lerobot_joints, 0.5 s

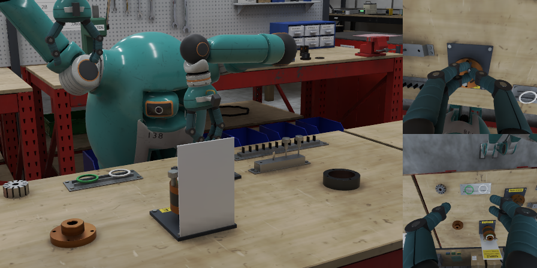R joints 47 145 4 111 -31 96 118, 310 -311 1171, 0 0 -100, 0 100 0, 72, tips 0 -45 146, 12 44 146, -12 44 146. L joints 121 31 -72 88 -85 99 -7, 474 -39 956, 5 9 -99, 0 -100 -9, 0, tips 0 6 144, 12 -8 146, -12 -3 144. Torso joints 405. Base. Camera 1627 -632 1320, -86 43 -26, 45 89 -2
{"right_j1.pos": 47.0, "right_j2.pos": 145.1, "right_j3.pos": 3.8, "right_j4.pos": 110.7, "right_j5.pos": -31.0, "right_j6.pos": 95.8, "right_j7.pos": 118.2, "right_grip.pos": 57, "right_thumb_x.pos": 0.0, "right_thumb_y.pos": -45.0, "right_thumb_z.pos": 145.7, "right_index_x.pos": 11.5, "right_index_y.pos": 44.1, "right_index_z.pos": 146.4, "right_middle_x.pos": -11.5, "right_middle_y.pos": 44.1, "right_middle_z.pos": 146.4, "left_j1.pos": 120.5, "left_j2.pos": 31.0, "left_j3.pos": -72.5, "left_j4.pos": 87.6, "left_j5.pos": -84.6, "left_j6.pos": 98.7, "left_j7.pos": -7.0, "left_grip.pos": 0, "left_thumb_x.pos": 0.0, "left_thumb_y.pos": 6.2, "left_thumb_z.pos": 144.3, "left_index_x.pos": 11.5, "left_index_y.pos": -8.0, "left_index_z.pos": 146.2, "left_middle_x.pos": -11.5, "left_middle_y.pos": -2.9, "left_middle_z.pos": 144.4, "t1.pos": 404.6, "forward.pos": 0.0, "left.pos": 0.0, "turn_left.pos": 0.0}

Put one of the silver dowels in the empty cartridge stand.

{"right_j1.pos": 47.0, "right_j2.pos": 145.1, "right_j3.pos": 3.7, "right_j4.pos": 110.7, "right_j5.pos": -31.1, "right_j6.pos": 95.8, "right_j7.pos": 118.2, "right_grip.pos": 57, "right_thumb_x.pos": 0.0, "right_thumb_y.pos": -44.7, "right_thumb_z.pos": 145.7, "right_index_x.pos": 11.5, "right_index_y.pos": 43.7, "right_index_z.pos": 147.1, "right_middle_x.pos": -11.5, "right_middle_y.pos": 43.7, "right_middle_z.pos": 147.1, "left_j1.pos": 119.5, "left_j2.pos": 32.3, "left_j3.pos": -72.5, "left_j4.pos": 88.8, "left_j5.pos": -84.5, "left_j6.pos": 98.3, "left_j7.pos": -7.3, "left_grip.pos": 0, "left_thumb_x.pos": 0.0, "left_thumb_y.pos": -0.9, "left_thumb_z.pos": 140.7, "left_index_x.pos": 11.5, "left_index_y.pos": 1.7, "left_index_z.pos": 142.3, "left_middle_x.pos": -11.5, "left_middle_y.pos": -0.9, "left_middle_z.pos": 143.2, "t1.pos": 404.6, "forward.pos": 0.0, "left.pos": 0.0, "turn_left.pos": 0.0}
